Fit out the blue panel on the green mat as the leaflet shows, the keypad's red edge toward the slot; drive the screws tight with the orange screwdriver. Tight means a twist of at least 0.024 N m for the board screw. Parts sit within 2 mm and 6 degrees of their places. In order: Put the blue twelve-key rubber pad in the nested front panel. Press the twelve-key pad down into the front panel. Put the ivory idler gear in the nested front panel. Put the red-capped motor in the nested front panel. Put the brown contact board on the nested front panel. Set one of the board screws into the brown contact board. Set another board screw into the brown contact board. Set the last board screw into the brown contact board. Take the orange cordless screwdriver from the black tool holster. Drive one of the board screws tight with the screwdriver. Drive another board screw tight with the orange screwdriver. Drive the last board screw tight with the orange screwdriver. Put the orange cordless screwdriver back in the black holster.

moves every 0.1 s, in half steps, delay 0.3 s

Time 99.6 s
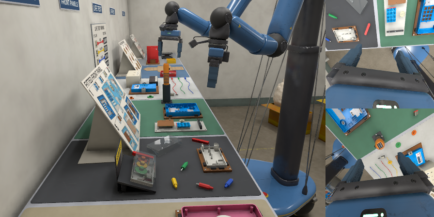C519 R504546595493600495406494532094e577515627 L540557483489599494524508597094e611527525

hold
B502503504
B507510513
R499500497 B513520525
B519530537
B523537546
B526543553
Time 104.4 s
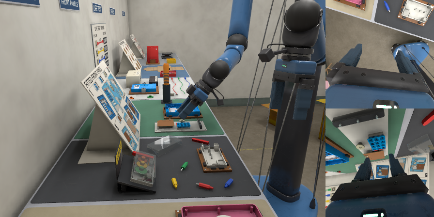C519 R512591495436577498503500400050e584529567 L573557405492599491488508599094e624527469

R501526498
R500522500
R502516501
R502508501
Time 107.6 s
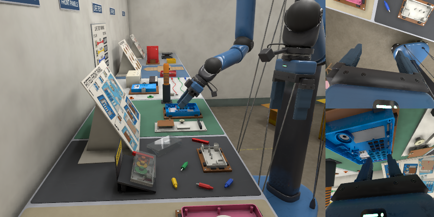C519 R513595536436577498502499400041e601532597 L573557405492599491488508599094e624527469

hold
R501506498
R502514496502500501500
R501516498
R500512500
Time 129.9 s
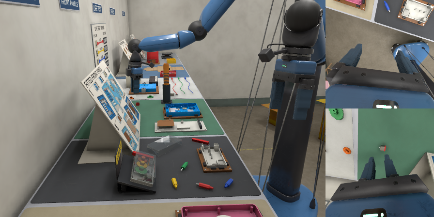C519 R458588579495600500538502408028e539513585 L573557405492599491488508599094e624527469

R505498498499516497500
hold
R500498500
hold
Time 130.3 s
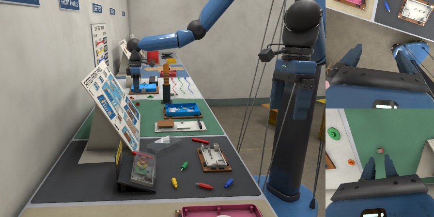C519 R460588578500600499512499401028e538512585 L573557405492599491488508599094e624527469

R499500502 L500500500
R500510500e498508499 L500510500e500510500
R500526500e498526499 L500526500e500526500
R500538500e500538500 L500538500e500540500
R500536500e500540500 L500536500e500540500
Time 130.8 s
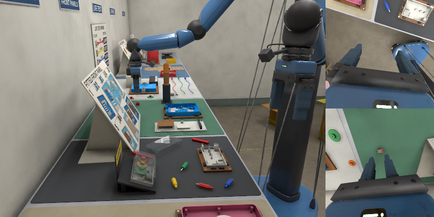C519 R460588578500600499511499401028e538512585 L573558405492599491488508599094e624527469

R500526500e500530500 L500526500e500530500
Re500514500 Le500514500
hold
hold
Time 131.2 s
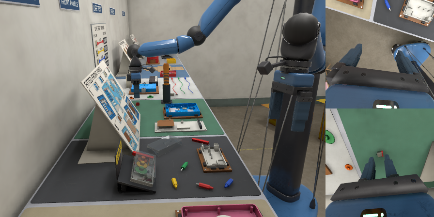C519 R460596578500600499511499401028e538519585 L573565405492599491488508599094e624534469

hold
hold
R501518498
R502534496502498501500
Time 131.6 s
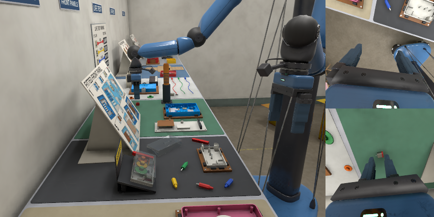C519 R460596578500600499511499401028e538521585 L573566405492599491488509599094e624535469

R502534496
R503526499
R503514499
hold
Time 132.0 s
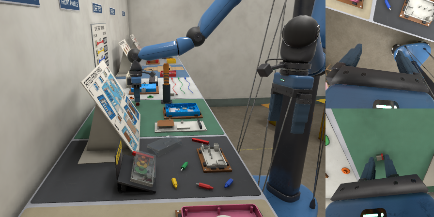C519 R460601577500600500512500401028e537520585 L573566405492599491488508599094e624535469

hold
R500498500500500500486
hold
hold
hold
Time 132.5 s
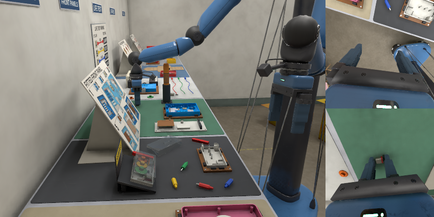C519 R461604577500600500512500401028e536519584 L573566405492599491488508599094e624535469

hold
hold
R500496500 L500496500
R500482500e497480501 L500482500e500482500
R502466501e497462501 L500466500e502466501
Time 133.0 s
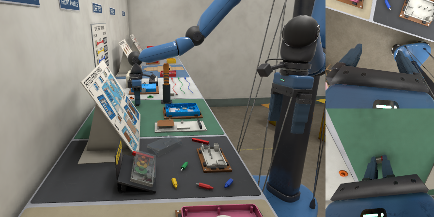C519 R461604577500600500512500401017e536519584 L573566405492599491488508599094e624535469

R501460503e497456501 L502460501e502458501
R502466501e497464501 L504468502e502466501
R500480500e498478499 L502480501e500480500
Re498494499
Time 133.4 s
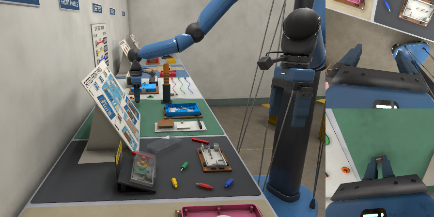C519 R460599577500600500512500401017e536515584 L573561405492599491488509599094e624532469

hold
hold
hold
R503496499500502500500
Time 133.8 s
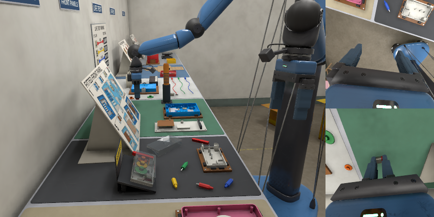C519 R461595577500600500512500401017e536510584 L573557405492599491488508599094e624527469

R508486498500506500500
R517480493500514500500
R529486488500524500500
R536494483500532500500
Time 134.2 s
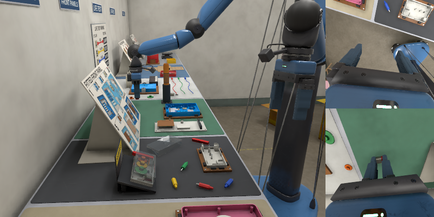C519 R461595577500600500511500401017e536510584 L573557405492599491488508599094e624527469

R548498478500542500500
R560500473500554500500 L500500500
R571502470498562499500
R576500468498568499500
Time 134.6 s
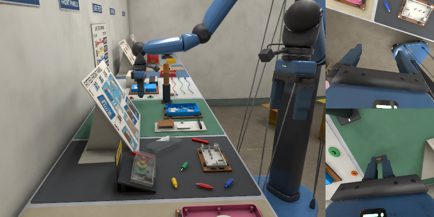C519 R467592574500600500490500400017e544517584 L573557405492599491488508599094e624527469

R577500467500570500500
R578500465500572500500
R578500465499572497500
R577500467498570499500
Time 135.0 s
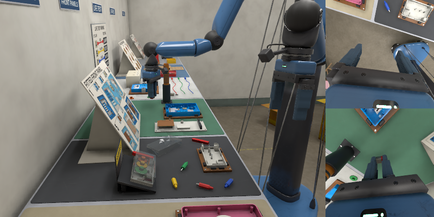C519 R483592567499600500445500417017e559525583 L573558405492599491488508599094e624527469

R574502467500566500500
R568502471500562500500
R559504475498554499500
R548510478498544499500
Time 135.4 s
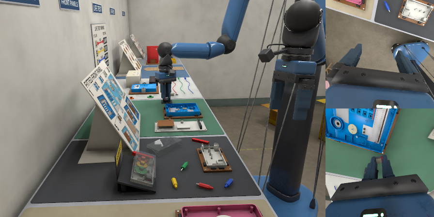C519 R500592560499600500410500457017e575530584 L573558405492599491488508599094e624527469

R531520485500530500500
R515528492500516500500
R505520498
hold
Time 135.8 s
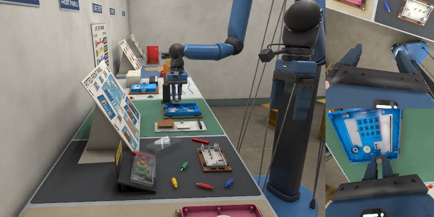C519 R512594554500600500400500493017e585532586 L573557405492599491488508599094e624527469

hold
hold
R500500500
hold
hold
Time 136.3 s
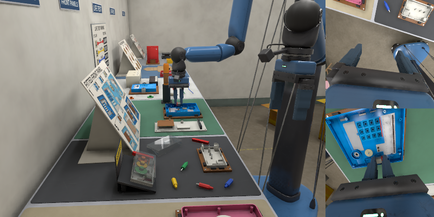C519 R513597554500600500400500497017e586532586 L573557405492599491488508599094e624527469

R500502500504500497500
R498504499509500496500
R498504499
R500506500
R502508501
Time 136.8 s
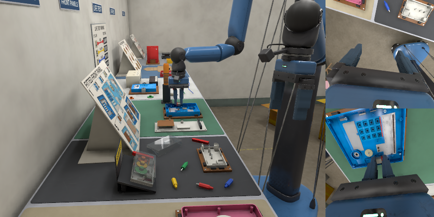C519 R513598554501600502400501497017e586532586 L573557405492599491488508599094e624527469

R502506501
hold
hold
hold
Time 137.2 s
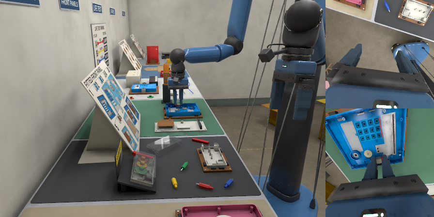C519 R513598554501600504400501497017e584532585 L573557405492599491488508599094e624527469

R502506501
hold
hold
R502498501
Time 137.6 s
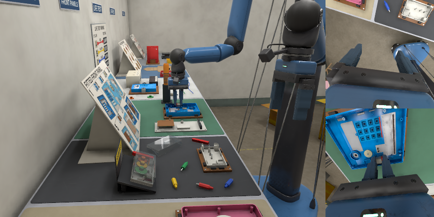C519 R513599554501600504400501497017e584532585 L573558405492599491488508599094e624527469

R503492499
R501492498
hold
hold
hold
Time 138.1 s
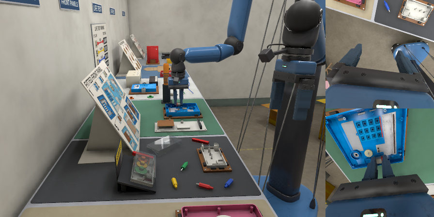C519 R513598554501600504400501497017e585532585 L573558405492599491488508599094e624527469

hold
R499500502501498498500
R499502502
R500504500503500499500
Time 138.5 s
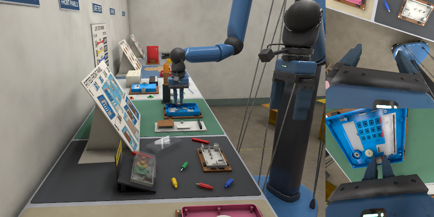C519 R513598553501600504400502497017e585532585 L573557405492599491488508599094e624527469

R502506501
R502506501
R500506500
hold
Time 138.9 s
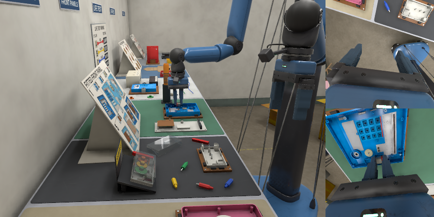C519 R513598554502600505400502496017e584532585 L573557405492599491488508599094e624527469

hold
hold
hold
hold
